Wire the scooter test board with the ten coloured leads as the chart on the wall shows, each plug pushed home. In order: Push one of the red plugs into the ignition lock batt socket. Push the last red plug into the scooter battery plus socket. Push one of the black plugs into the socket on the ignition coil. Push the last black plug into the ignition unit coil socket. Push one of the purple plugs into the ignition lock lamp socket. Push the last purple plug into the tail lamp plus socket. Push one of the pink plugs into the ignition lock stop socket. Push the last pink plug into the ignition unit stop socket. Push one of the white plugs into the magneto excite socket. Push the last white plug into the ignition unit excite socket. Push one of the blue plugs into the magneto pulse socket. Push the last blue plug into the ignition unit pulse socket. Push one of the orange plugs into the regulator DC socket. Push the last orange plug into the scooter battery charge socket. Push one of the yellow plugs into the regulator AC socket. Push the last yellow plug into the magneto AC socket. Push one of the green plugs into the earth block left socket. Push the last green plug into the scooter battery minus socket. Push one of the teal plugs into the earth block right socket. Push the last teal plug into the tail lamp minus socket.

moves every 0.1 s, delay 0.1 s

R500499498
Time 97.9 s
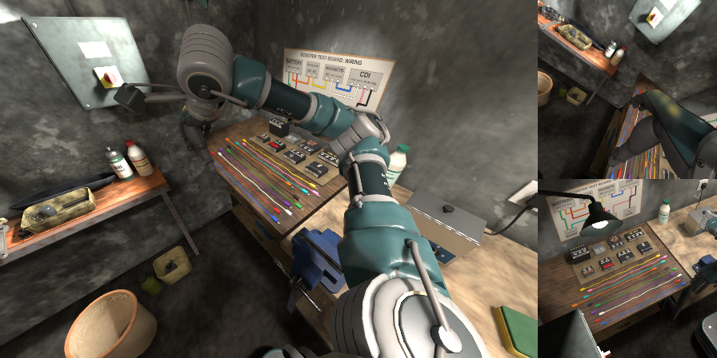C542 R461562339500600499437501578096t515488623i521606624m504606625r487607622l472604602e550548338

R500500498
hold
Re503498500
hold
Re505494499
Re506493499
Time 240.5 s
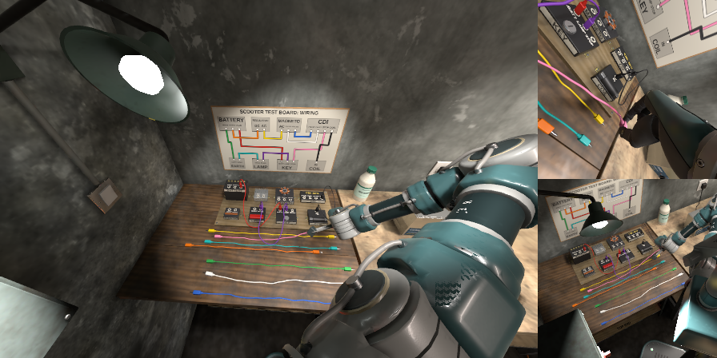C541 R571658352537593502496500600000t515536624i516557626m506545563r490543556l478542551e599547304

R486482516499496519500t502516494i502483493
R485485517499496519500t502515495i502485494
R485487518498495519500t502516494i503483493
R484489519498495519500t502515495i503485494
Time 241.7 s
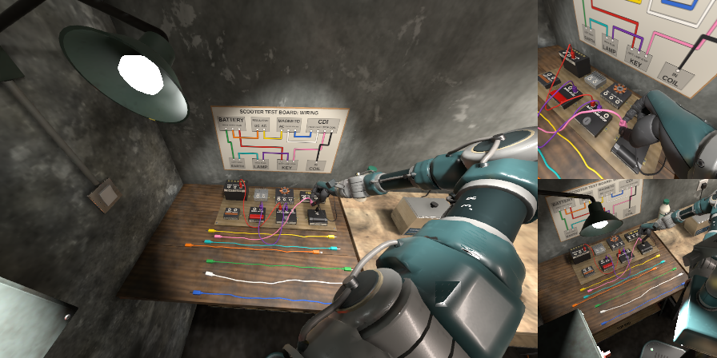C542 R547647379453588490477499597000t515536624i517557626m506545563r490543556l478542551e597547306

R483509519496496518500
R484514517495496518500
R487519513496497514500
R490523508
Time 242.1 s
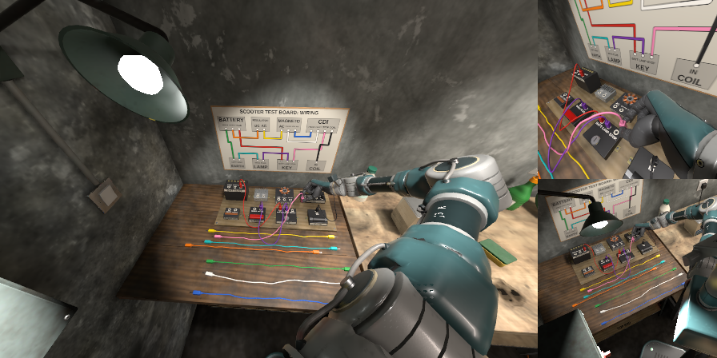C542 R539653386434573481472499596000t515536624i517557626m506545563r490543556l478542551e594565311

R493519504t503518493i502481492
R497509500501500500500t503516494i502483493
Rt503515495i503485494
hold
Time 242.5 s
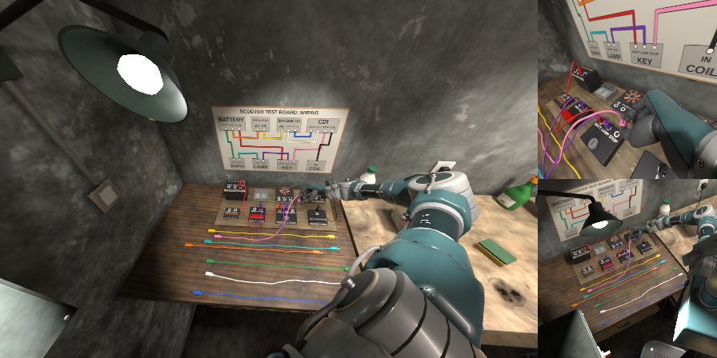C542 R538658387433572481472498596000t515536624i516557625m506545563r490543556l478542551e592572312

hold
hold
hold
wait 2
R492501495
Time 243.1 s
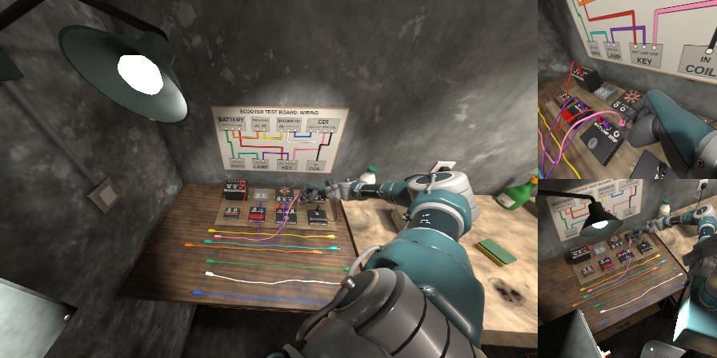C542 R538658387433572482472498596000t516536624i517557626m506545563r490543556l478542551e592572312

R484503493500500499500
R483508493
R488511495500500499500
R494508496
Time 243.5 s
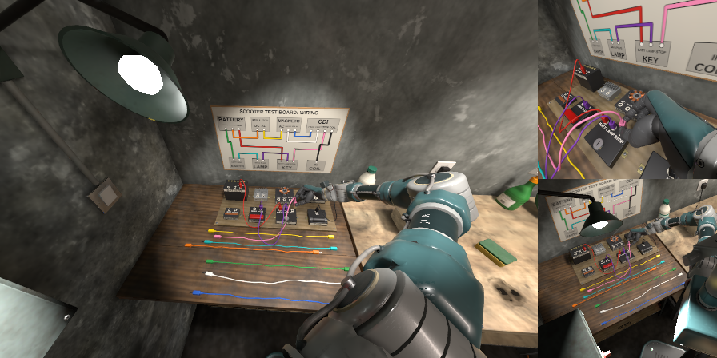C542 R533660386434573481472499596000t516536624i517557626m506545563r490543556l478542551e591573313

R499502498500500499500
hold
hold
R499502498
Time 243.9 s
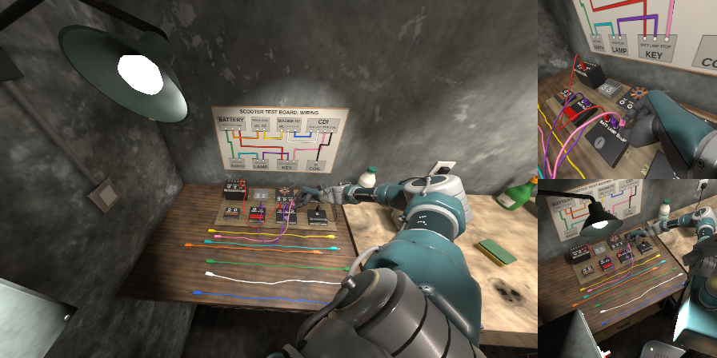C542 R532662385435573481471499596000t516536624i517557626m506545563r490543556l478542551e591574313

R498505498
R498507498
R500506499
R500504499
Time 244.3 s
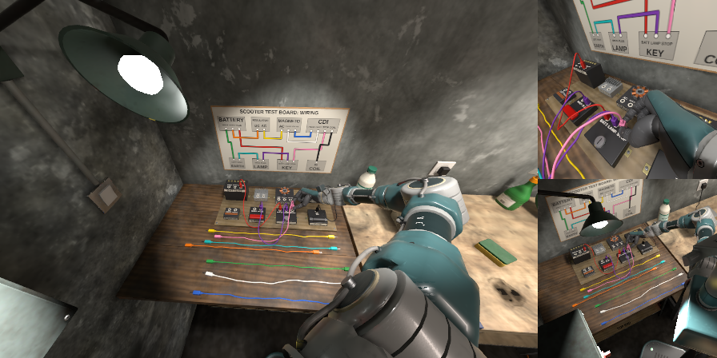C542 R531665385435573481471499596000t516536624i517557626m506545563r490543556l478542551e590576313

Rt502517494i502483493
Rt502520493i503480492
Rt502523491i504477490
Rt502526489i503474487
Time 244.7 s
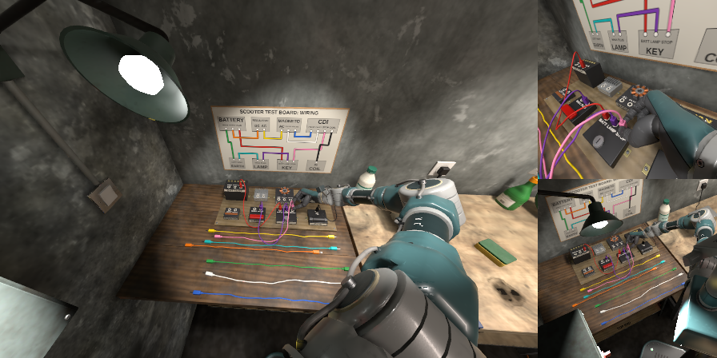C541 R531665386435573481471499596000t517536624i518557626m506545563r490543556l478542551e590577314

Rt502528487i502470484
Rt503531485i505468482
R500501498
R500502497
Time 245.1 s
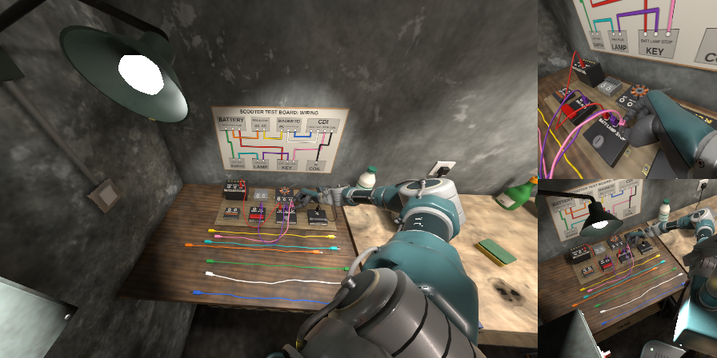C541 R531665386434573481471499596000t517537624i516557625m506545563r490543556l478542551e590577314

R501503497i506468483
R500505497
R500506497
R500506497
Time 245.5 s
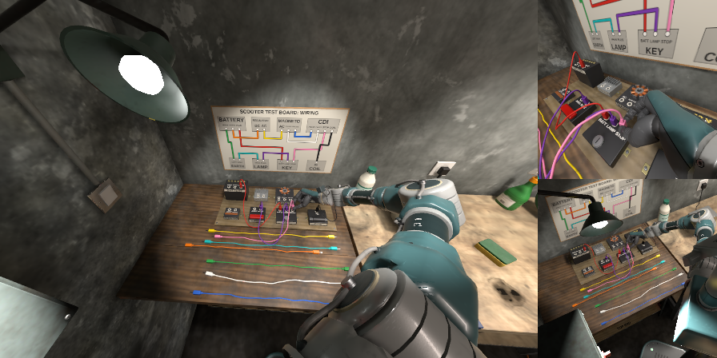C541 R531666386434573481471499596000t517537624i516557626m506545563r490543556l478542551e589578314

hold
hold
R499501498500500500500t502526488i505472486
R499498498t501511496i502488495
